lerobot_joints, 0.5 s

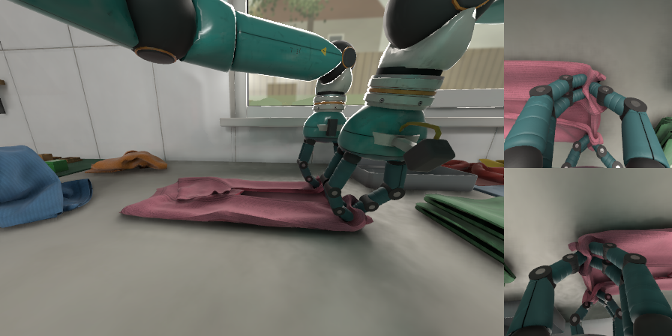R joints 115 68 -87 133 77 -73 4, 427 -121 807, 20 7 -98, 0 100 7, 0, tips 0 -9 143, 12 8 144, -12 8 144. L joints 118 13 -76 52 -92 89 -27, 557 -111 807, 0 2 -100, -1 -100 -2, 0, tips 0 8 143, 12 -9 144, -12 -9 144. Torso joints 363. Base. Head 5 15. Camera 186 8 933, 96 9 -26, 9 -100 0
{"right_j1.pos": 114.6, "right_j2.pos": 67.7, "right_j3.pos": -86.9, "right_j4.pos": 132.5, "right_j5.pos": 77.0, "right_j6.pos": -73.3, "right_j7.pos": 3.7, "right_grip.pos": 0, "right_thumb_x.pos": 0.0, "right_thumb_y.pos": -9.0, "right_thumb_z.pos": 142.9, "right_index_x.pos": 11.5, "right_index_y.pos": 8.4, "right_index_z.pos": 144.2, "right_middle_x.pos": -11.5, "right_middle_y.pos": 8.1, "right_middle_z.pos": 144.4, "left_j1.pos": 118.3, "left_j2.pos": 13.3, "left_j3.pos": -75.6, "left_j4.pos": 52.3, "left_j5.pos": -91.7, "left_j6.pos": 89.3, "left_j7.pos": -26.6, "left_grip.pos": 0, "left_thumb_x.pos": 0.0, "left_thumb_y.pos": 8.4, "left_thumb_z.pos": 142.6, "left_index_x.pos": 11.5, "left_index_y.pos": -8.9, "left_index_z.pos": 144.5, "left_middle_x.pos": -11.5, "left_middle_y.pos": -9.2, "left_middle_z.pos": 144.4, "t1.pos": 362.8, "forward.pos": 0.0, "left.pos": 0.0, "turn_left.pos": 0.0, "pan.pos": 5.1, "tilt.pos": 15.1}

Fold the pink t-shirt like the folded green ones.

{"right_j1.pos": 122.6, "right_j2.pos": 61.5, "right_j3.pos": -84.2, "right_j4.pos": 129.6, "right_j5.pos": 85.2, "right_j6.pos": -80.6, "right_j7.pos": 7.0, "right_grip.pos": 0, "right_thumb_x.pos": 0.0, "right_thumb_y.pos": 9.8, "right_thumb_z.pos": 132.8, "right_index_x.pos": 11.5, "right_index_y.pos": -6.0, "right_index_z.pos": 137.6, "right_middle_x.pos": -11.5, "right_middle_y.pos": -6.7, "right_middle_z.pos": 137.4, "left_j1.pos": 119.3, "left_j2.pos": 22.8, "left_j3.pos": -72.0, "left_j4.pos": 63.4, "left_j5.pos": -88.9, "left_j6.pos": 91.1, "left_j7.pos": -24.4, "left_grip.pos": 0, "left_thumb_x.pos": 0.0, "left_thumb_y.pos": -10.3, "left_thumb_z.pos": 132.0, "left_index_x.pos": 11.5, "left_index_y.pos": 5.7, "left_index_z.pos": 137.8, "left_middle_x.pos": -11.5, "left_middle_y.pos": 5.8, "left_middle_z.pos": 137.4, "t1.pos": 364.4, "forward.pos": -0.2, "left.pos": 0.2, "turn_left.pos": 0.0, "pan.pos": 5.1, "tilt.pos": 15.2}
